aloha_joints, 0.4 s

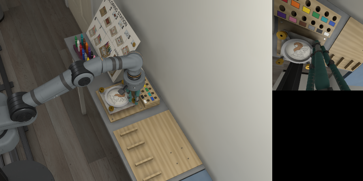R joints 8 -6 61 41 -28 91 -97, 727 -47 919, 3 -1 -100, 92 -39 4, 25. Torso joints 739. Base. Camera 299 -895 2295, 27 53 -81, 91 -41 4
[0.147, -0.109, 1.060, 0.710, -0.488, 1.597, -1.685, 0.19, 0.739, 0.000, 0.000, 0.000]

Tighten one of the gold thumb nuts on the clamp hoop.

[0.054, 0.016, 1.050, 0.731, -0.475, 1.578, -0.737, 0.00, 0.739, 0.000, 0.000, 0.000]
